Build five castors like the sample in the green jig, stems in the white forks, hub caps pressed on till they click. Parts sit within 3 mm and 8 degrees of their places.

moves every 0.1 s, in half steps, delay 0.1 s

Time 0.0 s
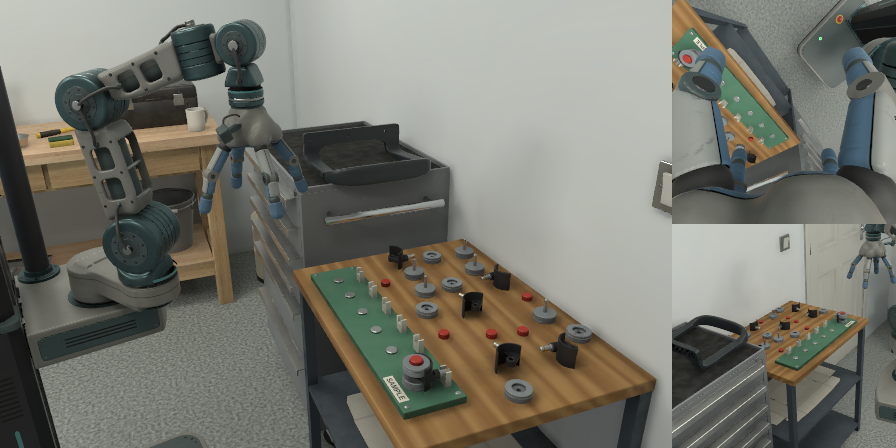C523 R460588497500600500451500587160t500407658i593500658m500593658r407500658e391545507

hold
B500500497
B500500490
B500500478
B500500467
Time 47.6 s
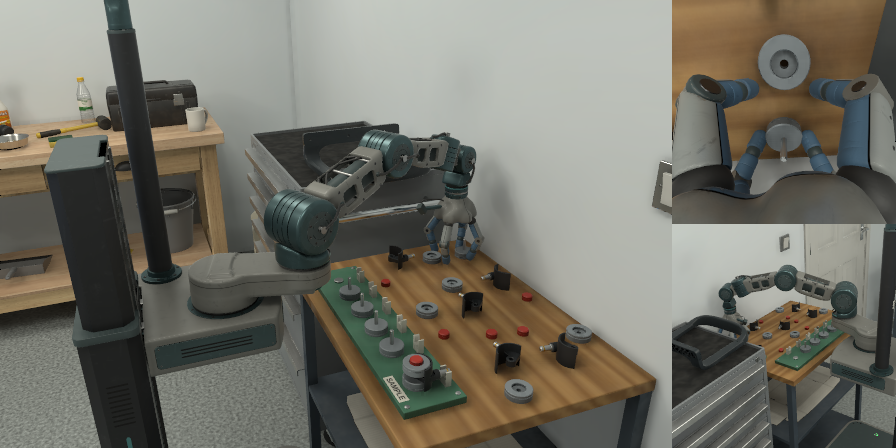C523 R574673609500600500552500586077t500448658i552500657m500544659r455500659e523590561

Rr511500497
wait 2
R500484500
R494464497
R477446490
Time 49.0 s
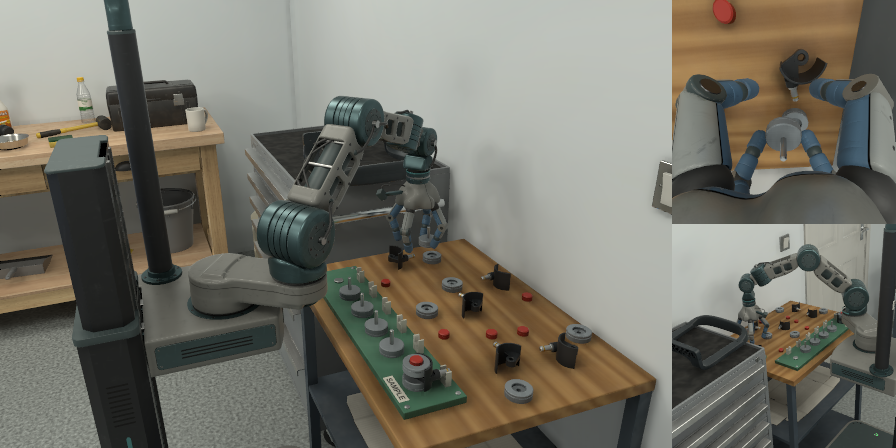C523 R545658596501600500552499586076t500448658i552500657m500544658r455500659e504566542

R400492455
R402492456
R402492456
R402492456
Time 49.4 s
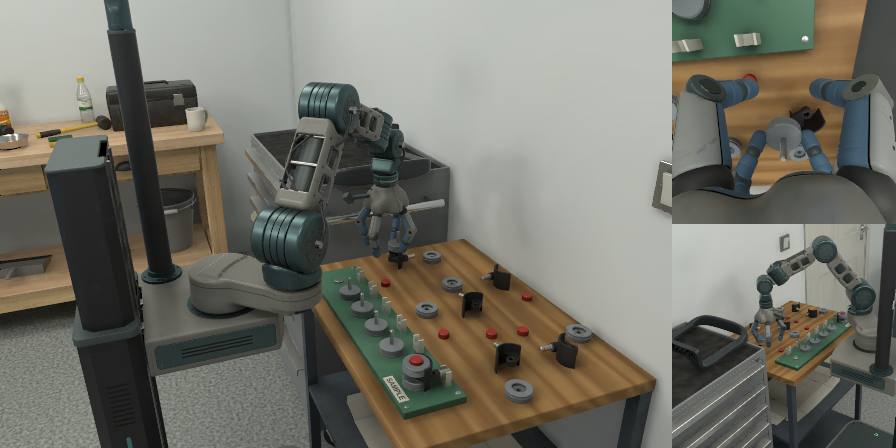C523 R524656587501600500552499586076t500448658i552500657m500544658r455500659e492557531

R402494456498500502500
R402502456
R404510458
R415524462e464494472
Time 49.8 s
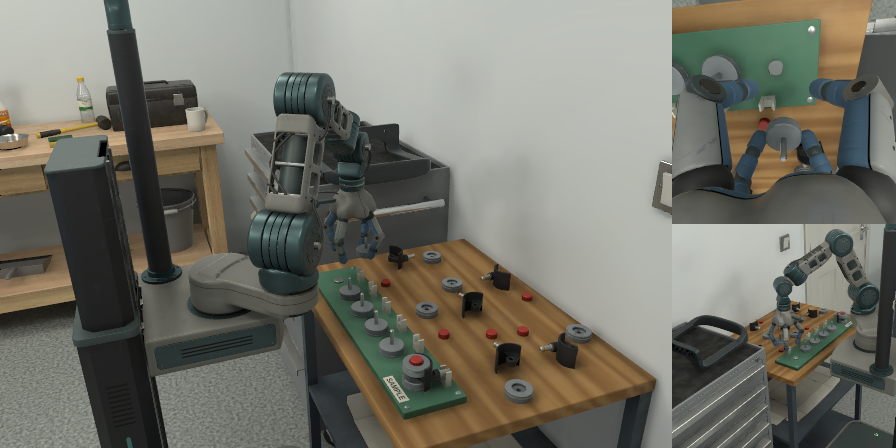C523 R503655577501600500552500586076t500448658i552500657m500544658r455500659e482550521

R432538471
R459542481
R483536493
R496522497
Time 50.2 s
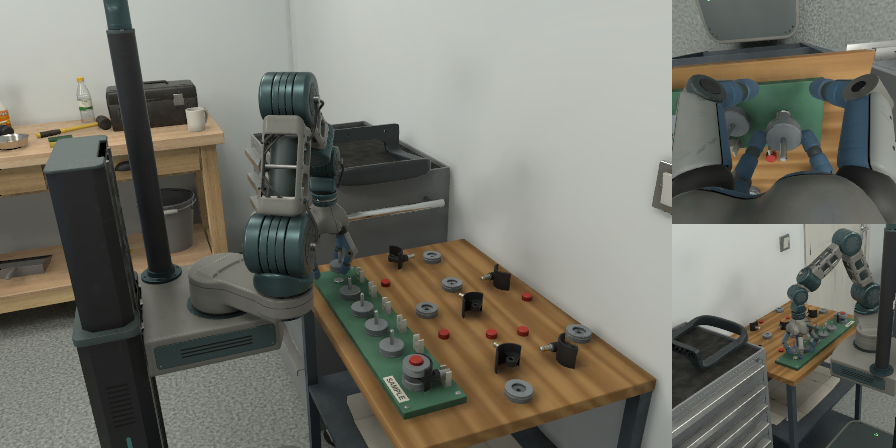C523 R488662571501600500552500586076t500448658i552500657m500544658r455500659e476550518

hold
hold
hold
R500502500
R500506502
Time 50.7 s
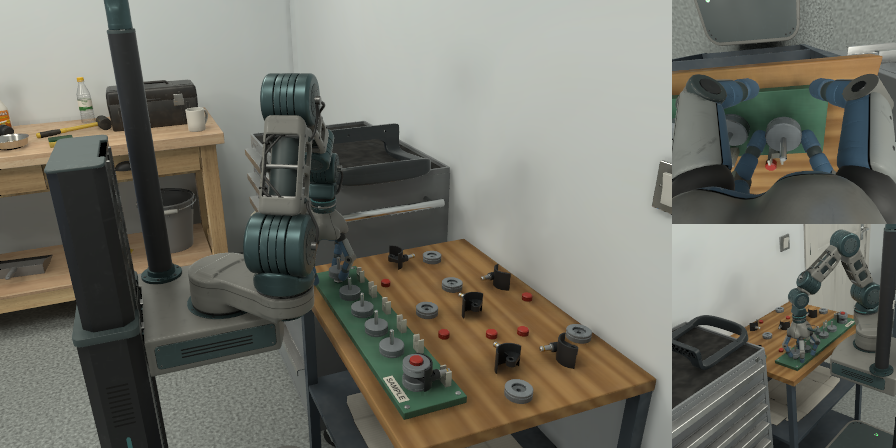C523 R488665571500600499552500586076t500448658i552500657m500544658r455500659e476551519

R500508502
R500510502
R500510500
R500512498
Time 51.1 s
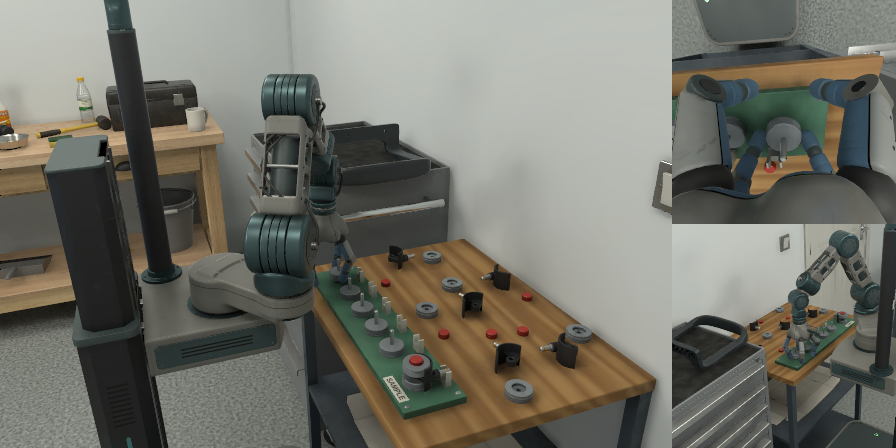C523 R488666571500600499552500586076t500448658i552500657m500544658r455500659e477551521

R500512498
R500512500
hold
hold
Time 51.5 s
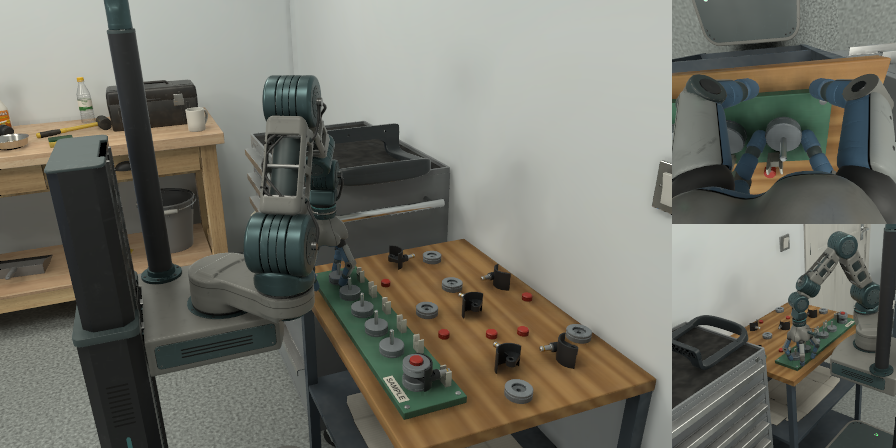C523 R488669571500600499552500586076t500448658i552500657m500544658r455500659e477552522

hold
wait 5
Rm500509500r493500500
Rm500512500r490500500
Rm500512500r488500500
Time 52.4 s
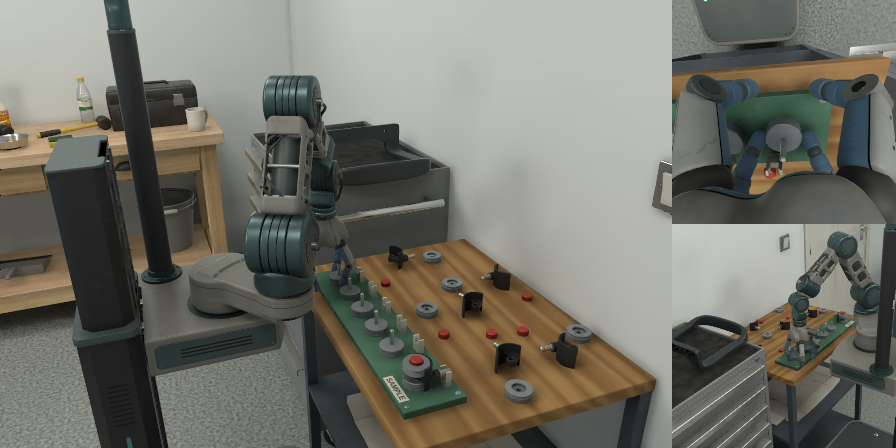C523 R488669571500600499552500586078t500448658i552500657m500546658r453500659e477552522

Rm500509500r492500500
Rm500501499r500500499
Rm500497499r504500499
hold
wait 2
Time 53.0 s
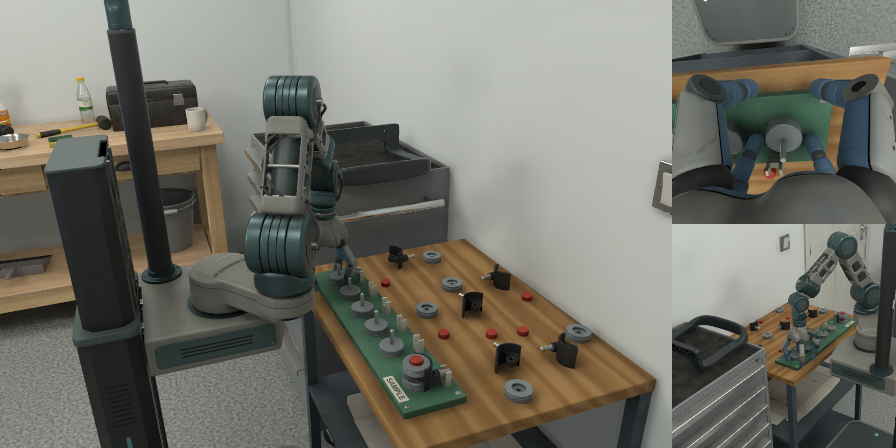C523 R488669571500600499552500586085t500448658i552500657m500553657r447500658e477552522

R504482503m500499500
R509464506500502498500
R527450519500504498500
R547446532500506500500
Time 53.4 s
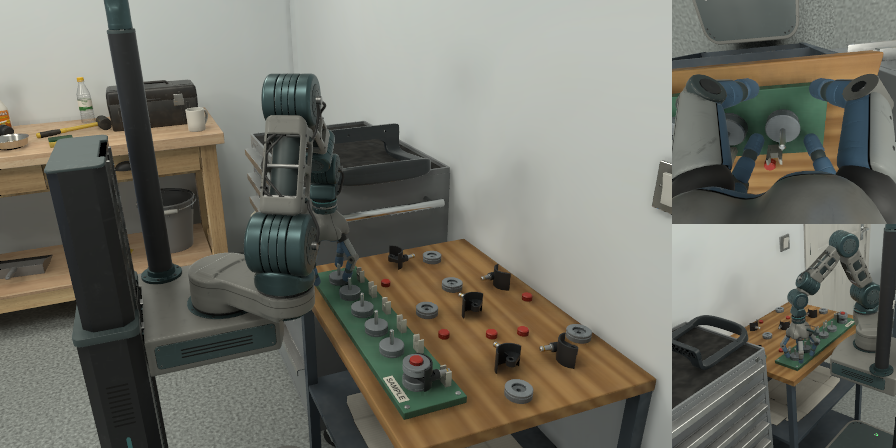C523 R489664572501600500552500585084t500448658i552500657m500552657r448500658e477551520

R566454545500510502500
R579466551500514500500
R586480557500516500500
R588488559500516500500
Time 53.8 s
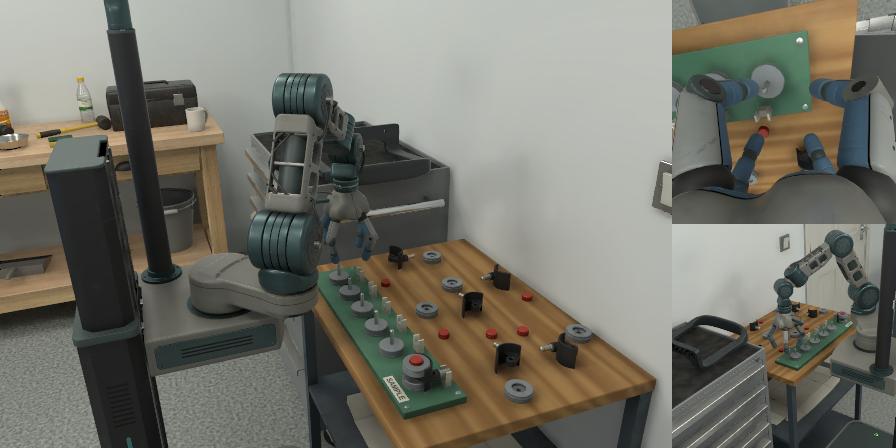C523 R501656580500600500558500581084t500448658i552500657m500552657r448500658e482551523

R588496557500516500500
R586502557500516498500
R578512553500514498500
R569520548502512498500e539538545
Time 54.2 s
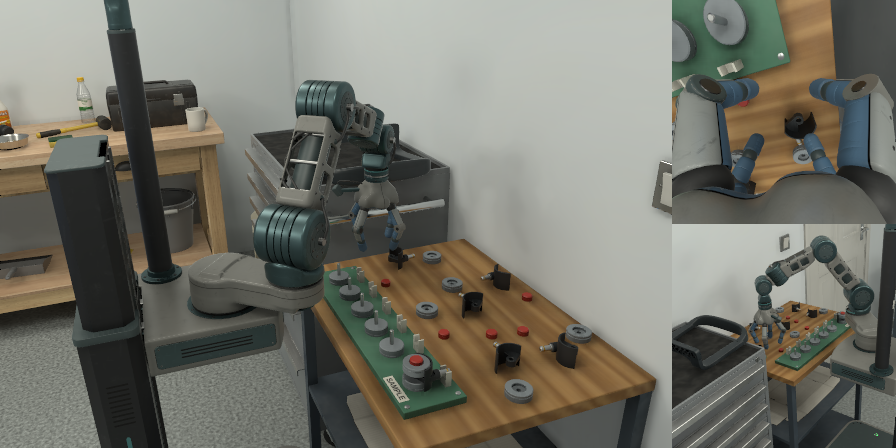C523 R520654592499600499567501574084t500448658i552500657m500552657r448500658e492557534

R547528532
R524530514
R507518505500500498500
R502506502
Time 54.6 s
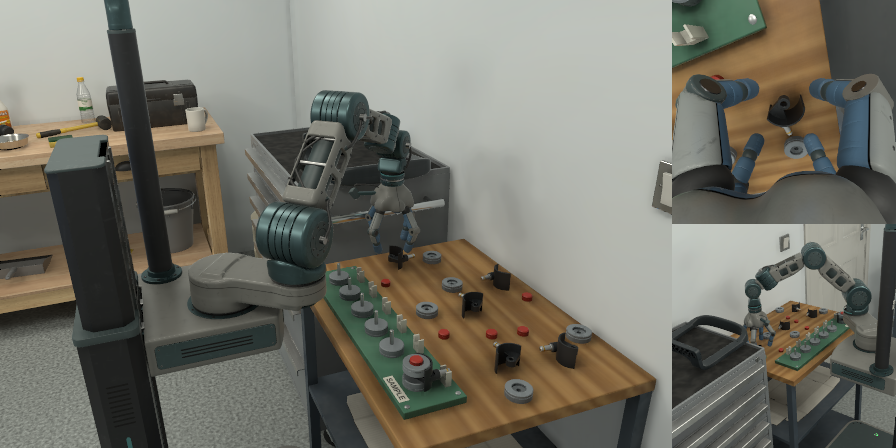C523 R531660599500600500571501570084t500448658i552500657m500552657r448500658e499564542

hold
hold
Rt500515501i492500502m500493500r507500500
R500500498i494500502
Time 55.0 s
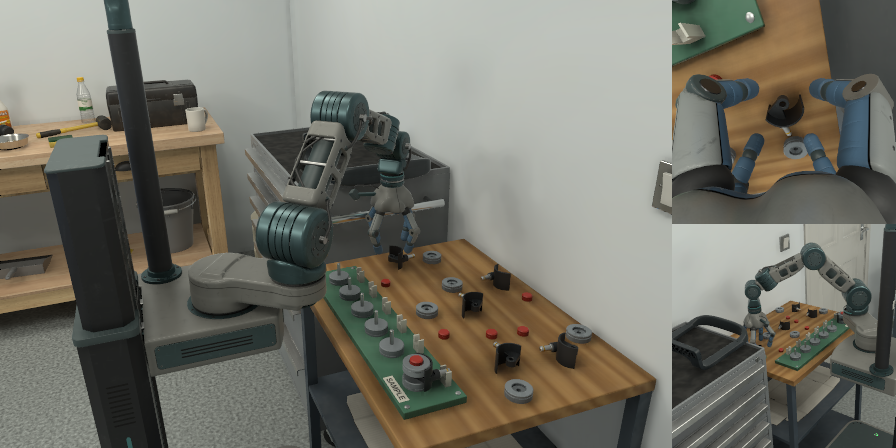C523 R531660599500600500571500570084t500449658i552500657m500552657r448500658e499564543

Rt500515501i493500502
Rt500516499i491500501
Rt500513499i490500500m500499500
Ri489500500
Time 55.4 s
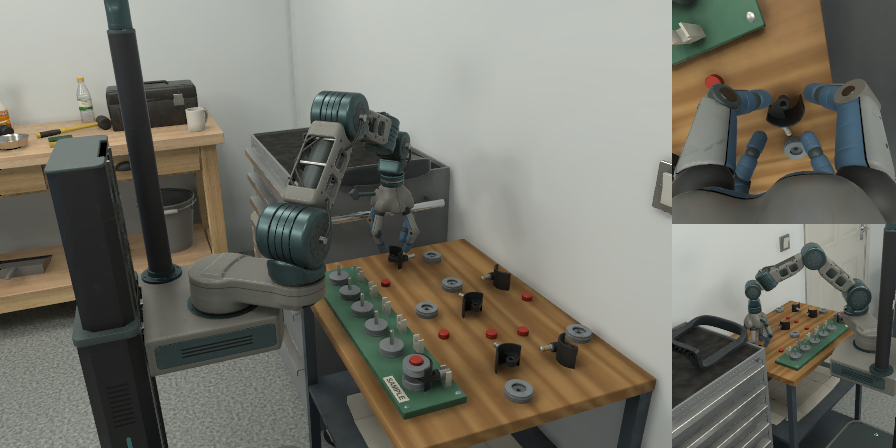C523 R531660599500600500571500570056t500470659i542500660m500545658r454500658e499564543

Ri489500499
Ri489500499
Ri490500498
hold
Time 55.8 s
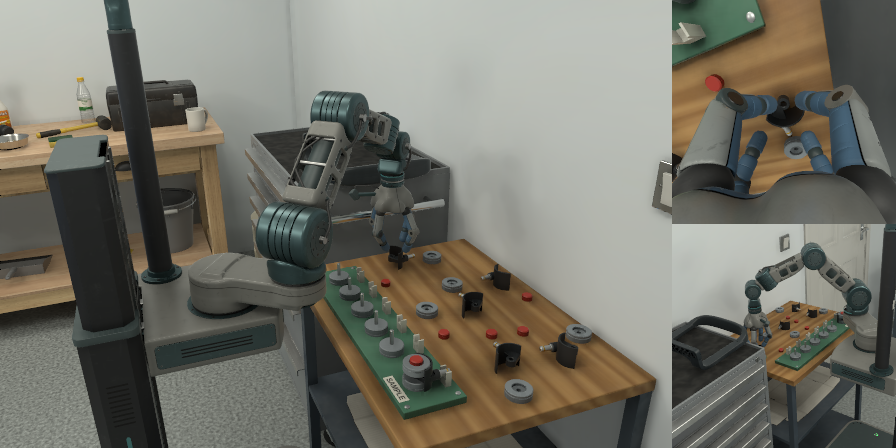C523 R531660599500600500571500570050t500476658i531500659m500545658r454500658e499564543

hold
R498512500
R498524498
R500532498500498500500
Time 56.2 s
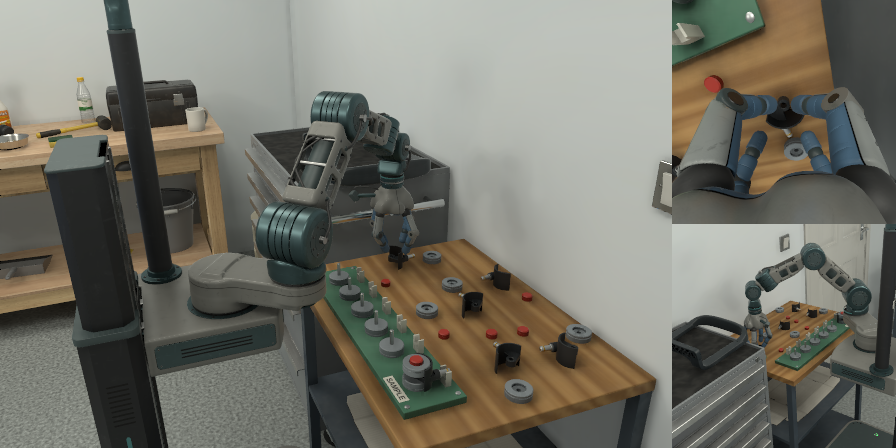C523 R531662599500600500571500570050t500476658i525500657m500545658r454500658e499564543

R500532500
R500530500
R500526500
R500514500
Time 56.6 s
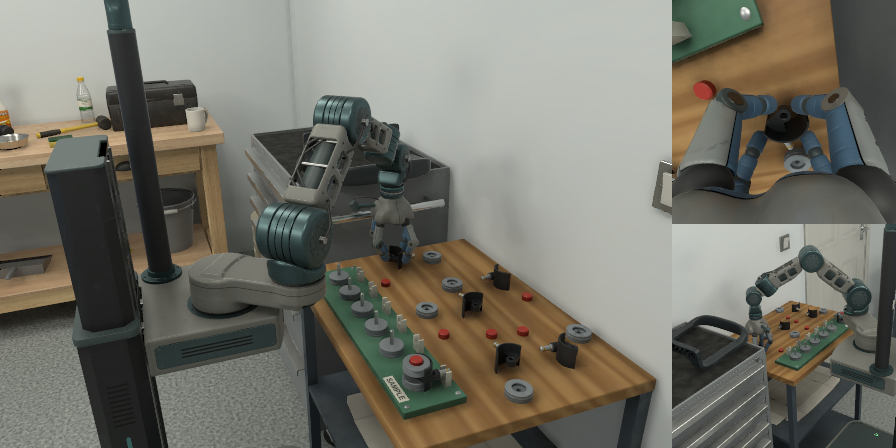C523 R531669599500600499571500571050t500476658i525500657m500545658r454500658e500567545

hold
hold
hold
Rt500511500i494500501m500490500r510500500
hold
